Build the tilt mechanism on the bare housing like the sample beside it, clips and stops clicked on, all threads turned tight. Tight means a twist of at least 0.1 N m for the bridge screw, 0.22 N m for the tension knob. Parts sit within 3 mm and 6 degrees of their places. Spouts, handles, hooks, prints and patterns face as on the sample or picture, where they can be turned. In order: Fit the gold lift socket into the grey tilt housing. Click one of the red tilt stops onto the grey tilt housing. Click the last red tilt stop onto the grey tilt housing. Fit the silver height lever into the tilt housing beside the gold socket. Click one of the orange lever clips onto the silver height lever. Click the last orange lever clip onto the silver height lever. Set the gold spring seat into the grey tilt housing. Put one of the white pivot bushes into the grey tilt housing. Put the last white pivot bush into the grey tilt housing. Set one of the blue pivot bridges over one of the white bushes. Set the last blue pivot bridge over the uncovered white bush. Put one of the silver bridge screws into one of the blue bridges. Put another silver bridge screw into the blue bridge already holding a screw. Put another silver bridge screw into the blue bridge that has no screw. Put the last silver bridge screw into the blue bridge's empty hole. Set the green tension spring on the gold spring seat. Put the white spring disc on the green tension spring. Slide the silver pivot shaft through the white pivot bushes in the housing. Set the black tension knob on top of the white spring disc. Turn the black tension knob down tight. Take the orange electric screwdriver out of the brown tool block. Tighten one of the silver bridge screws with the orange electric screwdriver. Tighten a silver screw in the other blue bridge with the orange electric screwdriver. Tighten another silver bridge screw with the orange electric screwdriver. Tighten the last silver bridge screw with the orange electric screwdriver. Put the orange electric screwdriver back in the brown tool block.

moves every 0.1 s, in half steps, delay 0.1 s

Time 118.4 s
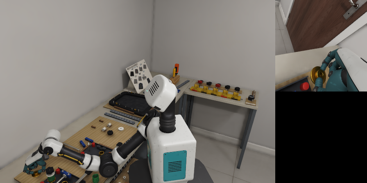C525 R373713453500600500402500479009t519530606i519563609m507545563r490543556l478542551e466701458

B483480501
B479476501
B476472500
B473468500
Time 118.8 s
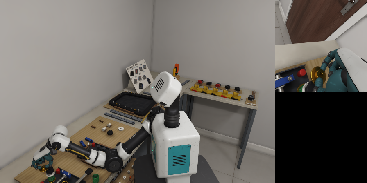C525 R379713463500600500402500479009t519530606i519563609m507545563r490543556l478542551e471701466

B470465501
B467462501
B466460501
B465459500
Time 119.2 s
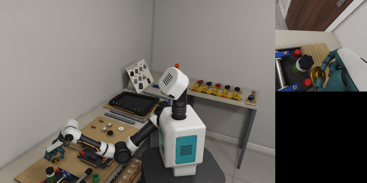C525 R390713479500600500402500479009t519530606i519563609m507545563r490543556l478542551e482701482

B464459500
B464458501
B465459501
B465460501
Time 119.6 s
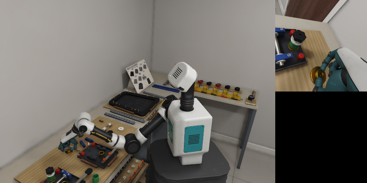C525 R403712498500600500402500478009t519530606i519563609m507545563r490543556l478542551e494701501

B467462500
B470464501
B472467500
B475472500
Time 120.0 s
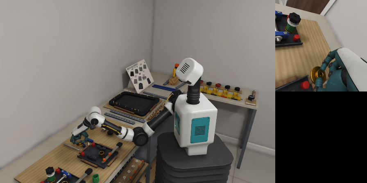C525 R414712515500600499402500478009t519530606i519563609m507545563r490543556l478542551e506701519

B478475500
B483479501
B487484501
B491490500
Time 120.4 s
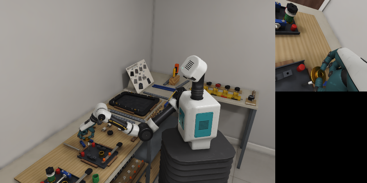C525 R421712526500600499402500478009t519530606i519563609m507545563r490543556l478542551e514700530

B495495500
hold
hold
hold
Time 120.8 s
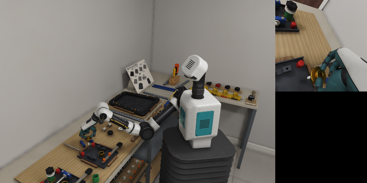C525 R423713528500600500402500478009t519530606i519563609m507545563r490543556l478542551e516700533

hold
hold
hold
hold
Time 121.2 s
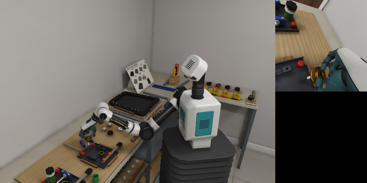C525 R423713528500600500402500478009t519530606i519563609m507545563r490543556l478542551e516701534

hold
R503506494
R503516493
R504524491500502500500
R502522490
